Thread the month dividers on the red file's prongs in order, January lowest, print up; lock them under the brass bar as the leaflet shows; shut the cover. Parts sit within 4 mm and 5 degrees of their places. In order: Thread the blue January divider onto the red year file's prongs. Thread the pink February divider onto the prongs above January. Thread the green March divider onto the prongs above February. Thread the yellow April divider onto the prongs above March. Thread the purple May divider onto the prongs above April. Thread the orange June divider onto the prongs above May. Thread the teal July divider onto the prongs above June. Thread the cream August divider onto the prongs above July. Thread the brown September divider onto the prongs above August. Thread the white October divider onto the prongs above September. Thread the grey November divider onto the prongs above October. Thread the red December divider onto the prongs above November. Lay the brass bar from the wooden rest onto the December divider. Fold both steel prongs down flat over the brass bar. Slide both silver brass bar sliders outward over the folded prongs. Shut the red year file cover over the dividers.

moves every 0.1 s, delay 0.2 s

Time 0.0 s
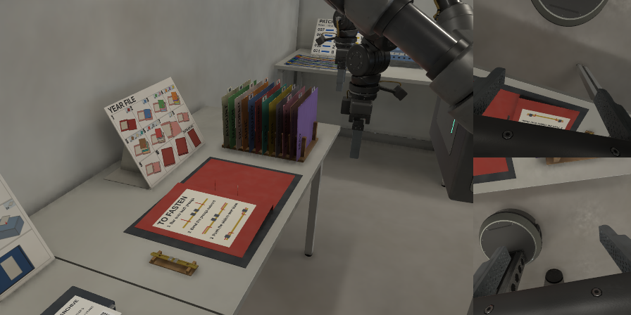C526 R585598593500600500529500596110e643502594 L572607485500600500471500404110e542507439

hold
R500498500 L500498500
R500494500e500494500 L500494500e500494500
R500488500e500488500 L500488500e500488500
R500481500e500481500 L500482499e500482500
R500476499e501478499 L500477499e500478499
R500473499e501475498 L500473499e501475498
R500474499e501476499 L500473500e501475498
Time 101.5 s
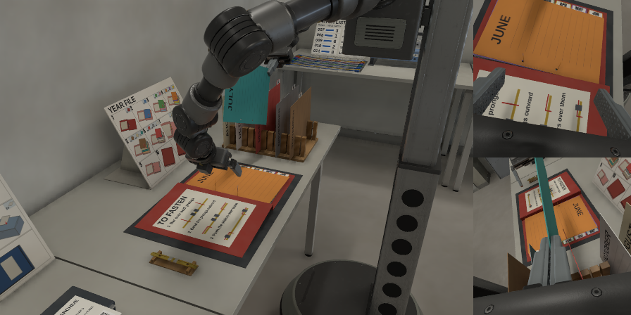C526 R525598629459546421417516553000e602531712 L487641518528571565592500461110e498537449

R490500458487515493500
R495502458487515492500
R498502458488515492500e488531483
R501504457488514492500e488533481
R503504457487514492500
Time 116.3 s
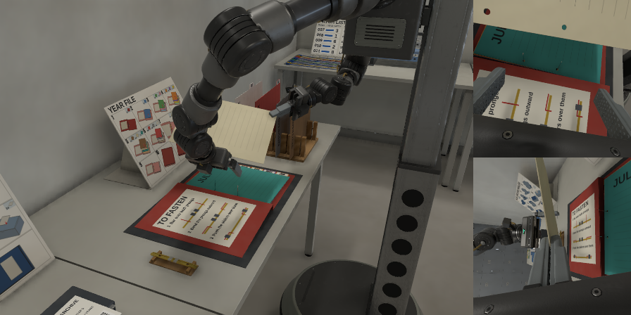C526 R526618565416524452499588547000e614601655 L487640518528571565592500461110e498537449

R518556503487508497500e522507475
R518552502488507498500e518507473
R512535501
R505514501498502499500
hold
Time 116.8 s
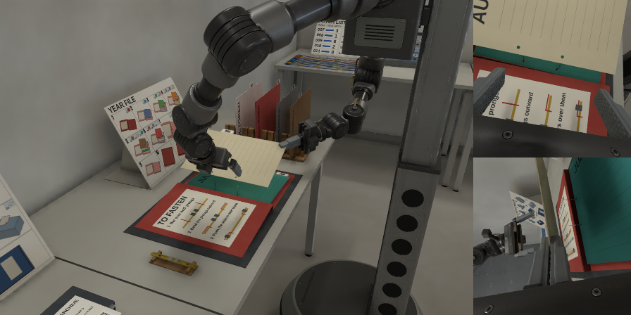C526 R535645565411519459509596525000e625605642 L487641518528571565592500461110e498537449

hold
hold
R500502500
R500504501
R500507501499500501500
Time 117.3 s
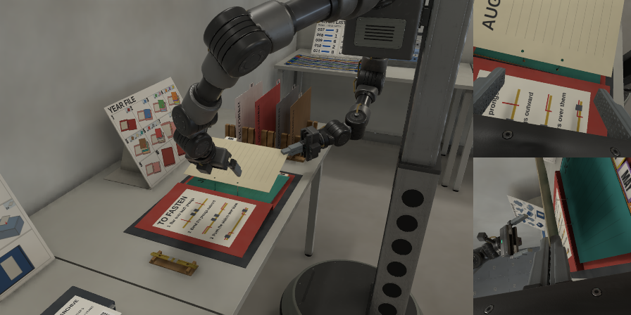C526 R537649565410519461511597524000e626606640 L487641518528571565592500461110e498537449

R500508501
R500511500
R500512500
R501513500
R500513500
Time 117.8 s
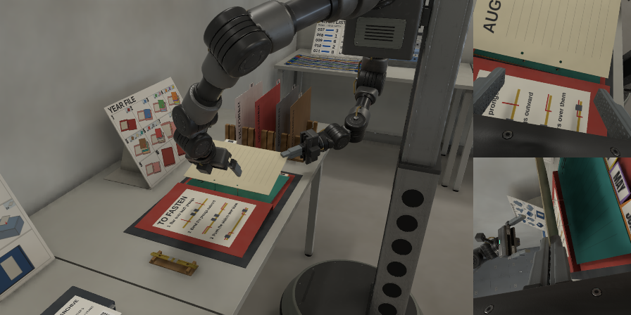C526 R536653566410518461510597523000e626606638 L487641518528571565592500461110e498537449

R500514500
R500512500
R500508500
hold
hold
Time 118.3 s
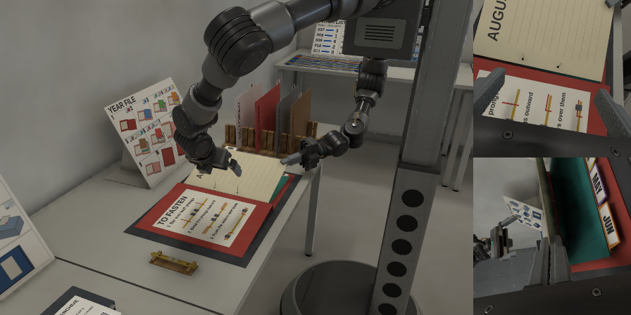C526 R537659566410518461510597523000e625607634 L487641518528571565592500461110e498537449

hold
R500499500500500500532
hold
hold
hold
hold
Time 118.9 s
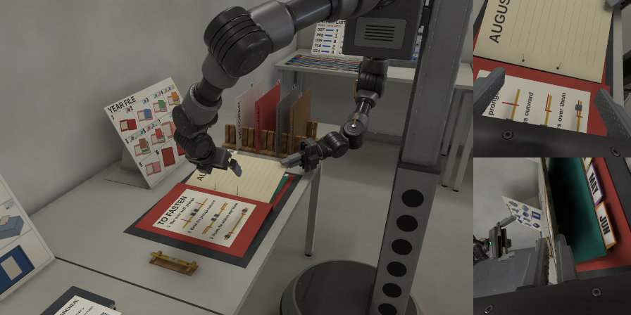C526 R536660566410519461510597523017e625607634 L487640518528571565592500461110e498537449

hold
R500502500504500498500
R500506499511500495500
R500509499516500493500
R500510501518500492500e493499504
R501509503518500492500
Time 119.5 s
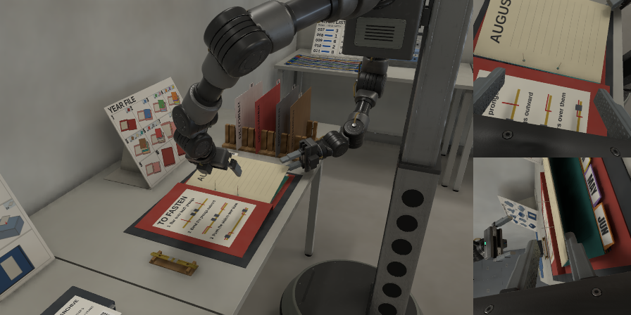C526 R536661565411523462513595529032e625607634 L487640518528571565592500461110e498537449

R502508505517500492500
R503507506517500492500
R503504507516500493500
R504503507515500493500
R503503507515500493500
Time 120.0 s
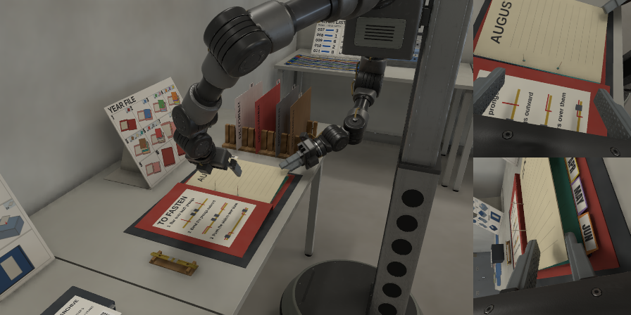C526 R537665567414543471523582553032e623607635 L487641518528571565592500461110e498537449

R502503506516500493500
R502503505516500493500e493501490
R503503504513500494500
hold
hold
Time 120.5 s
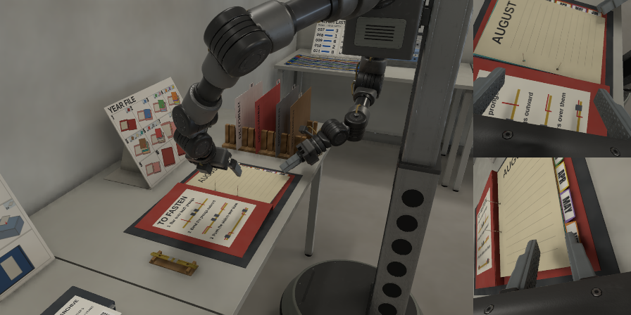C526 R538667570421560486532559574032e622607633 L487640518528571565592500461110e498537449

hold
R495490500
R487482498
R473485495
R462495493
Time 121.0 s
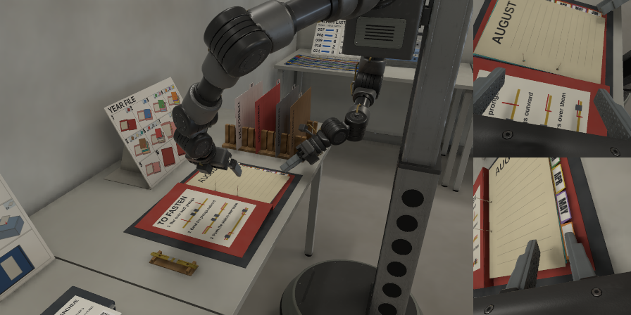C526 R538666571423563490533553578032e621607631 L487640518528571565592500461110e498537449

R454500492e466498486
R455502492e465497485
R455501492e466495484
R455501492e467494482
R455501491e466492481
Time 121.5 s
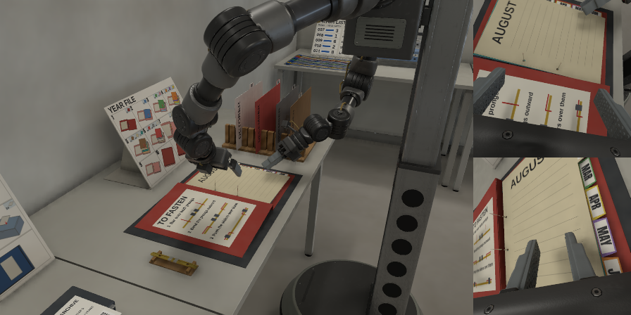C526 R521663567423563490533553578032e609606626 L487641518528571565592500461110e498537449

R458503492e468492481
R471507495
R486510498
R497508499
R500503500500500500500
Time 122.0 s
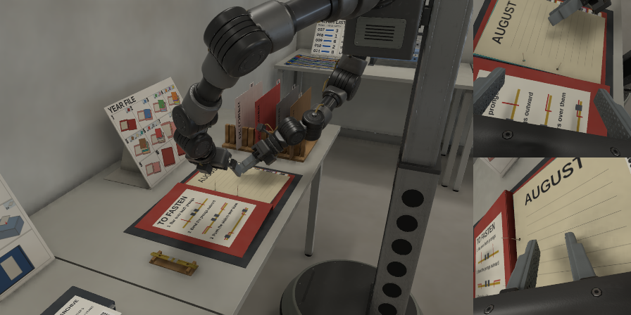C526 R500665563423563490533554578032e594603617 L487641518528571565592500461110e498537449

R501500500
hold
hold
hold
hold
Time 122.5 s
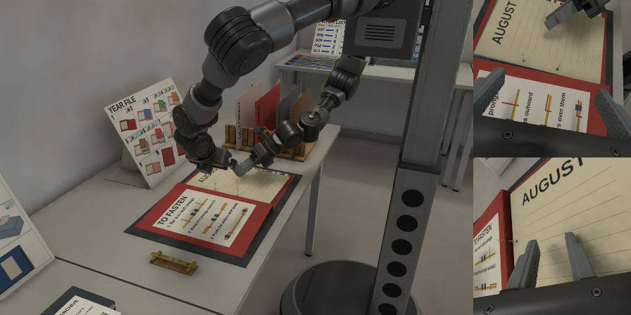C526 R499667563423563490533553578032e593602615 L487640518528571565592500461110e498537449

R501501500
hold
R500502500
hold
hold
R500501500
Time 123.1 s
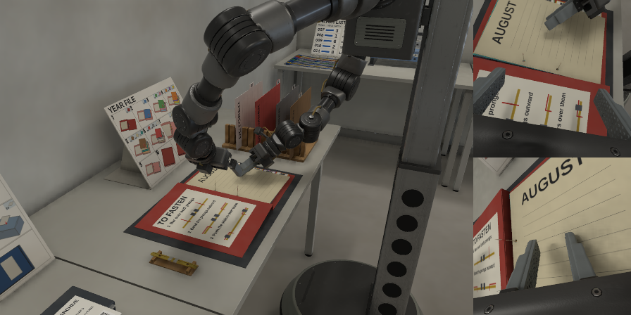C526 R499667563423563490533553578032e593602615 L487640518528571565592500461110e498537449

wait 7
R500501500
hold
hold
hold
hold
hold
R500500501
R499500501
R498501501
R497501502
hold
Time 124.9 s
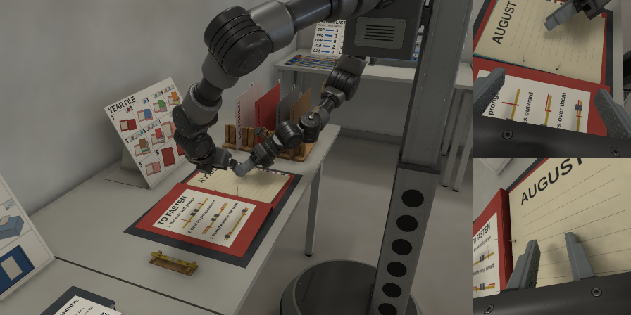C526 R499667563423563490533553578032e593602615 L487641518528571565592500461110e498537449

R498500501
hold
hold
R505492500
R511485501
R526487503
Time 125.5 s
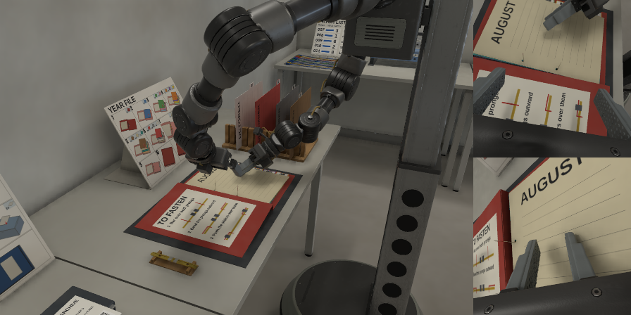C526 R499667563423563490533553578032e593602615 L487640518528571565592500461110e498537449

R539494507501500501500
R547499509e533508520
R548500509e532506520
R547501509
R547502509
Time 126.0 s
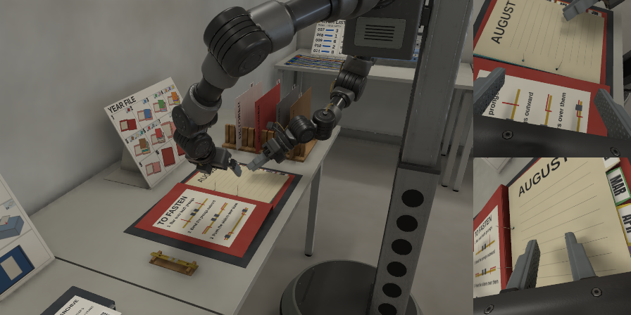C526 R512663565423563490533553578032e603605622 L487640518528571565592500461110e498537449

R547501508500500500500
R545500508
R530500506
R512500503
hold
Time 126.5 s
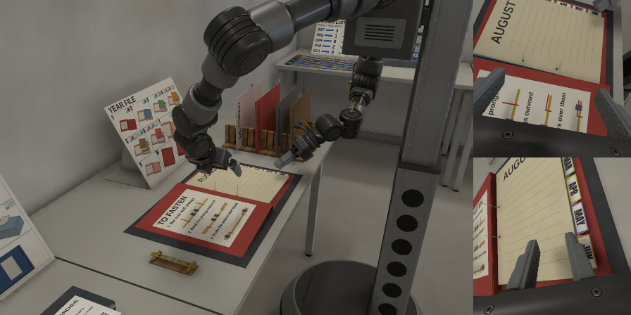C526 R535663570423563490533553578032e620607631 L487640518528571565592500461110e498537449

R499501500
hold
R503492499501497502482e499499507
R509476498503491506500e501498518
R513463498505486509500e504496527
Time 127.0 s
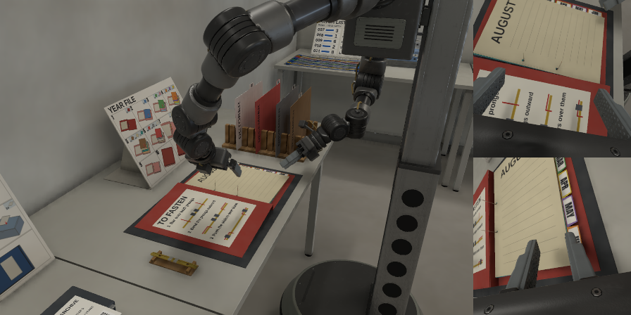C526 R538664571423563490533553578032e622607631 L487641518528571565592500461110e498537449

R514458498506484510500e506495530
R514458499506483510500e504493532
R514457501506483510500e502491535
R514457503505482510500
R513458505505482509500
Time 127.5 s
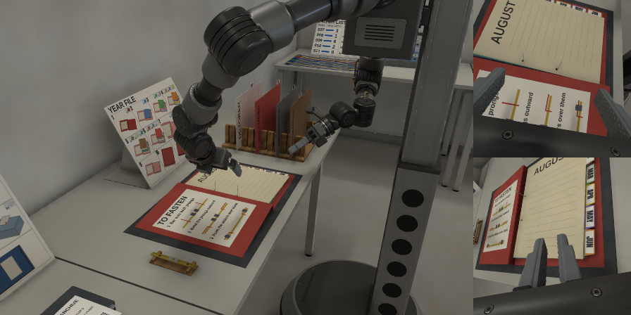C526 R544648570419554478509549587014e624605643 L487640518528571565592500461110e498537449

R512460508505481508500
R510461511505481507500
R508463514505481506500e484474551
R506465518505481505500e479467554
R504468523506481504500e476459557
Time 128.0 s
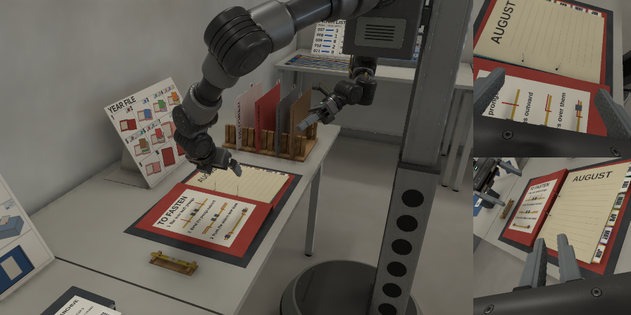C526 R550627573422545457475540588014e622598663 L487640518528571565592500461110e498537449

R504472527506481504500e476450558
R503476533507481503500
R504481538508481502500
R505487545509481500500
R506492551509481499500
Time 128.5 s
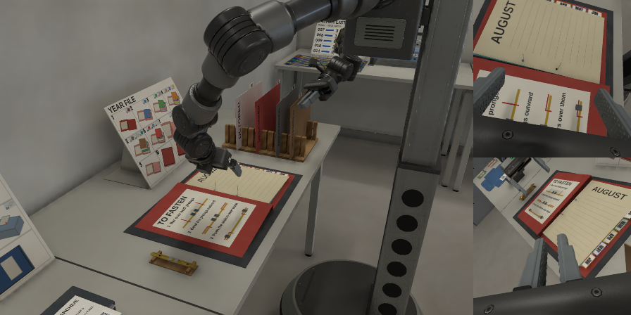C526 R552612585435545439446529579014e611577690 L487640518528571565592500461110e498537449

R507497555509483499500
R509501557510484499500e515440527
R511503557510486498500
R513504557509487498500
R515505558508489498500
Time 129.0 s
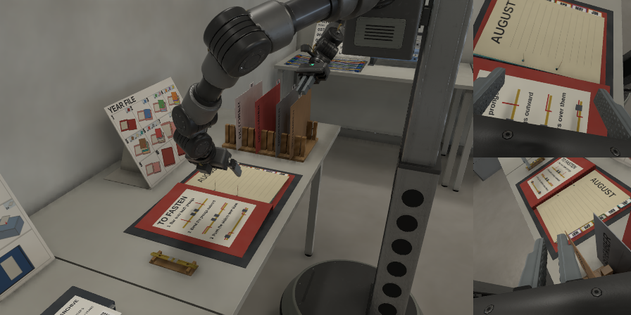C526 R555608609454555430425517563014e612545710 L487641518528571565592500461110e498537449

R516504558508490499500
R518503557508491499500
R520502556507492499500
R521501555507493499500
R522501555507493499500
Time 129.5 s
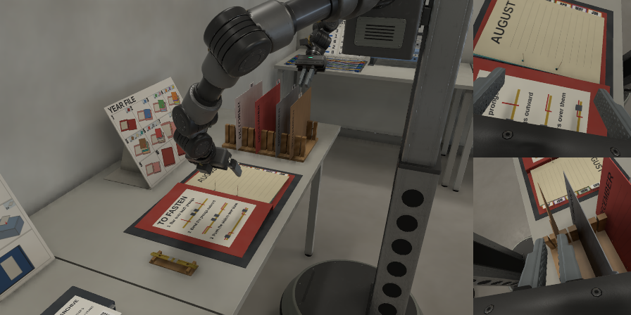C526 R562610637467565432414510550014e626528715 L487640518528571565592500461110e498537449

R523501554506493499500
R524500554506494499500
R520500543505496500500
R511500523
hold
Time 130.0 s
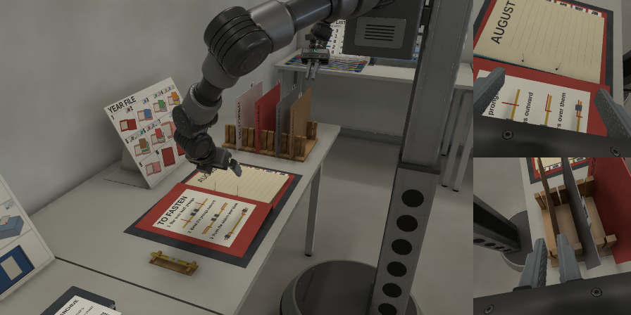C526 R572610664475573436409505541014e640521714 L487641518528571565592500461110e498537449

R500500501
hold
R499503499
R497517494500499499500e484504503
R495533488e473511504
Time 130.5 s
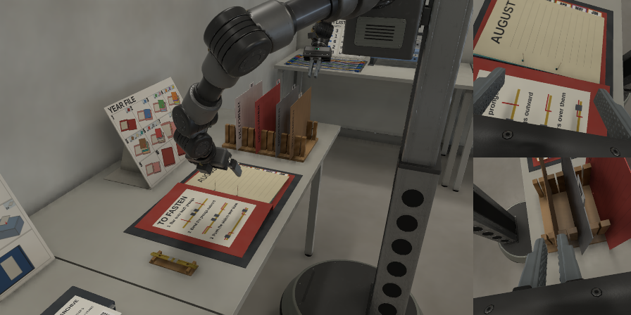C526 R575610670476574437408504540014e643520714 L487641518528571565592500461110e498537449

R494538486e472516503
R495532488e479516501
R497519493e488510500
Re496503500
hold
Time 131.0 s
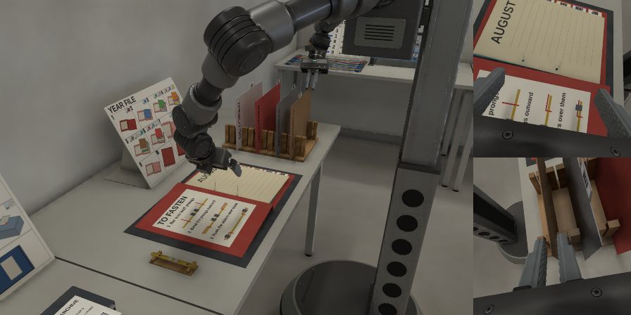C526 R573622665478574437408505539014e632525715 L487641518528571565592500461110e498537449

hold
hold
R500500500500500500486
hold
hold
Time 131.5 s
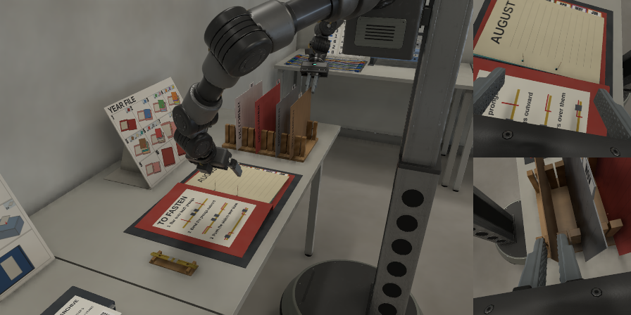C526 R573625664477574437408505539014e631526715 L487640518528571565592500461110e498537449

hold
hold
hold
R498490494499500500500
R494472484498500502500
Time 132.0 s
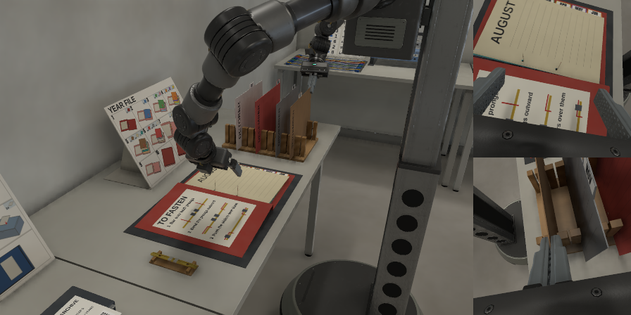C526 R573625664477574437408505539000e632526715 L487640518528571565592500461110e498537449

R489461470494500504500
R483462459490500505500
R478468451487501506500
R474472449486501506500e481507501
R473474449485503504500e477509501
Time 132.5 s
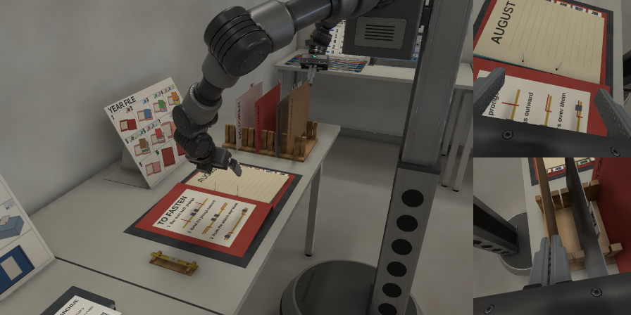C526 R569613654474569433408504539000e634524715 L487640518528571565592500461110e498537449

R471477449485505503500
R471482449484508501500
R471486450484511499500
R473490453484513497500
R477494458486514495500e474529491
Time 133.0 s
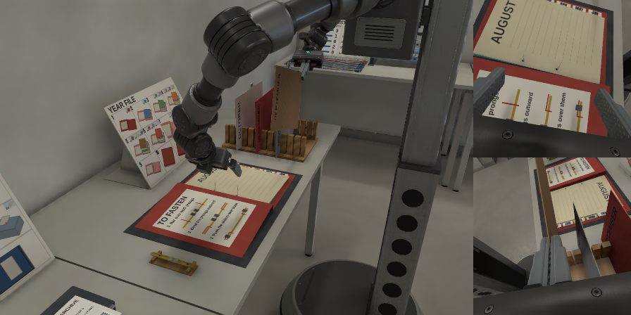C526 R556601629465549420411508544000e623530715 L487641518528571565592500461110e498537449

R481498462486515493500
R485499463487515492500
R489500464487515492500
R492500465487515492500
R494501466487515491500
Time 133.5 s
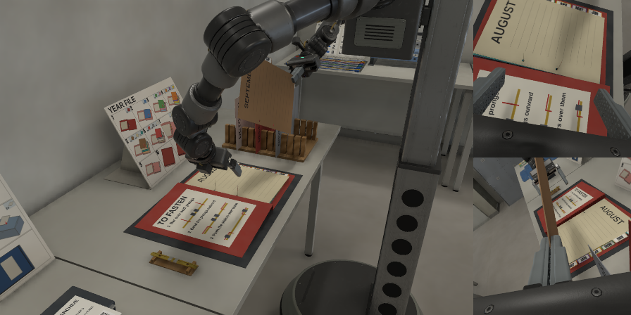C526 R546598608450534420425529559000e611545710 L487641518528571565592500461110e498537449

R495501466487514491500e489540476
R496502466487514491500e491543472
R496503466487514492500e494546467
R496506466487514492500
R496509465487514492500
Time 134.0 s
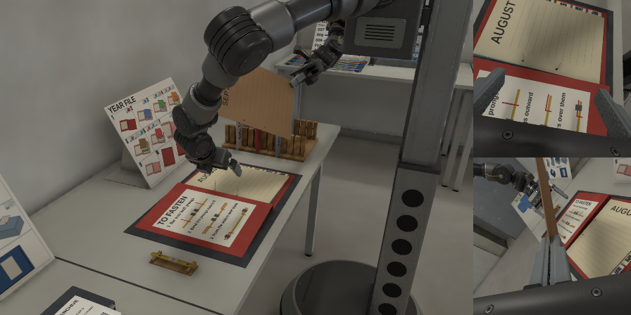C526 R543598591436527428447553566000e606564699 L487640518528571565592500461110e498537449

R496515466486514491500
R495521467486513492500
R494528470485512492500
R493535473485512492500e508531454
R493543478485512492500e509526457
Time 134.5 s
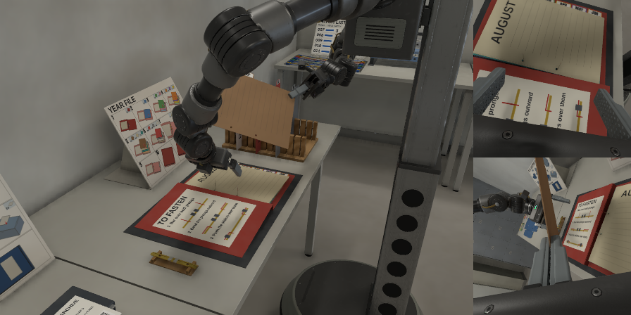C526 R541604574424522439472574561000e608587678 L487640518528571565592500461110e498537449

R494549485485512492500e511522461
R496553492485512493500e514518465
R498556497485511493500
R499558501485511493500
R499560503485511492500
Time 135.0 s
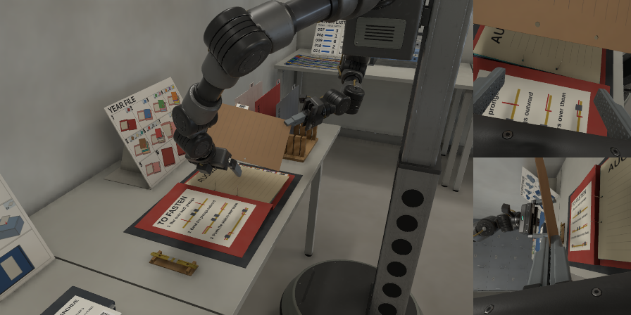C526 R537625565415519450495590543000e613600657 L487641518528571565592500461110e498537449

R500547503488509494500e510509469
R501525502
hold
R500500501
hold
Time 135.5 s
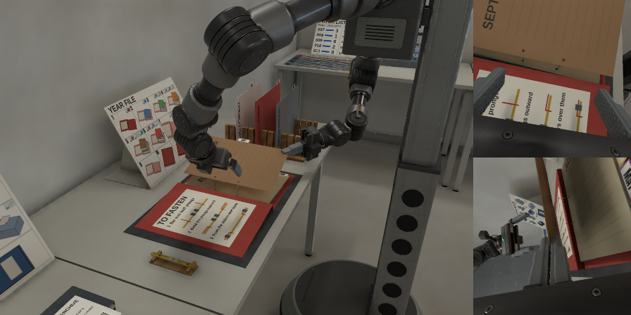C526 R537649565410518460509597523000e619605643 L487640518528571565592500461110e498537449

R500500500500500500500
R499502500
R499505501
R499508502
R500509501
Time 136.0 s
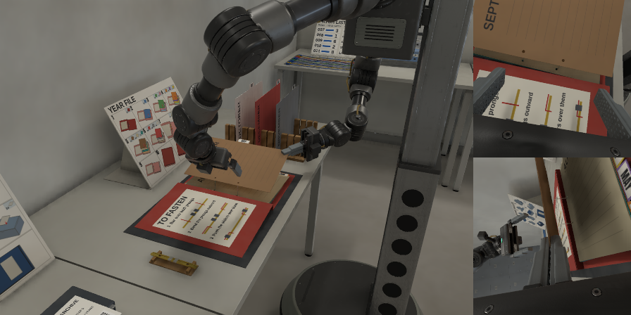C526 R537650565410519460510597523000e619605642 L487640518528571565592500461110e498537449

R500511500
R500512500
R500513500
R500512500
R500513500
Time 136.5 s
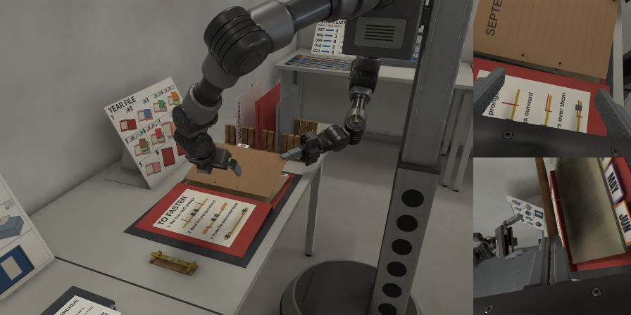C526 R536655566410519460510597523000e619606640 L487640518528571565592500461110e498537449

R499511501
R500507500
R500503500
hold
hold
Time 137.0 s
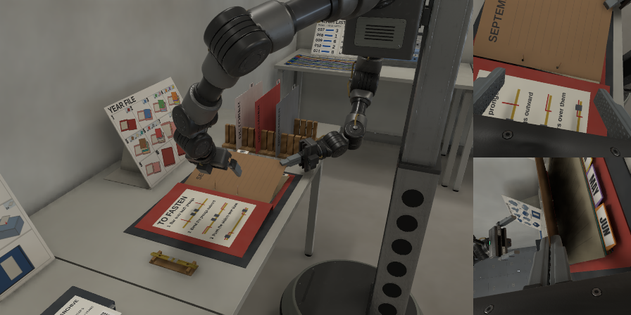C526 R536660566410519460510597523000e619606636 L487640518528571565592500461110e498537449

R500500501500501500532
hold
hold
hold
hold
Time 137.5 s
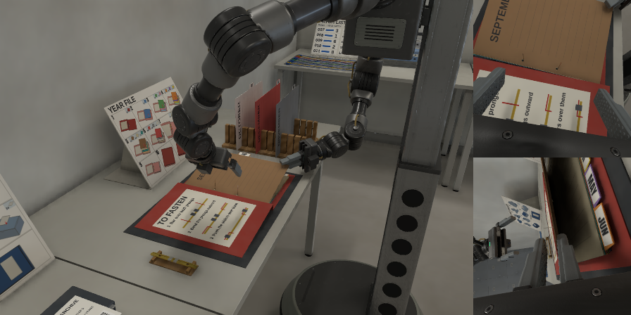C526 R536660566410519461510597523022e619606635 L487640518528571565592500461110e498537449

hold
R500500500501500500500
R500503499507500497500
R499506498513500494500
R500508499517499492500e491498507
R501509501518499492500e491498506
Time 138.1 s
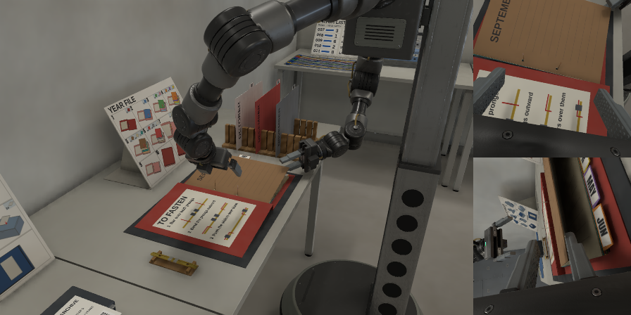C526 R536661566410523462512595528032e619606636 L487640518528571565592500461110e498537449

R502509505518500492500e493499505
R503507506518500492500
R503504507517500493500
R503503507516500493500
R503504506515500493500
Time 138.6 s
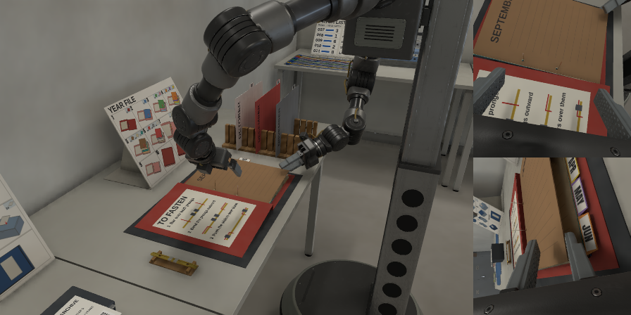C526 R537665567415545472523580556032e616606638 L487641518528571565592500461110e498537449

R502504506515500493500
R502504505516501493500
R502503505515501493500
R502501503510500495500e494500493
hold
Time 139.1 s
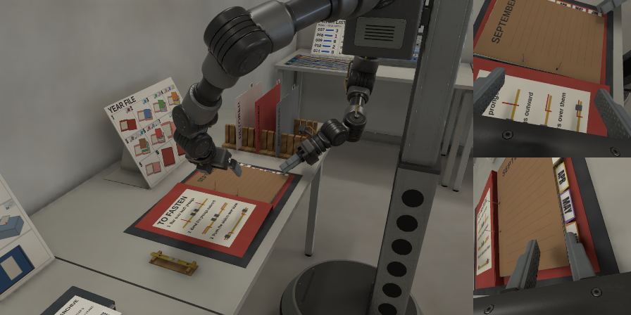C526 R538667570421560486532559574032e615606636 L487641518528571565592500461110e498537449

hold
hold
hold
R495478493500493502482
R491455487500486504500e486494526
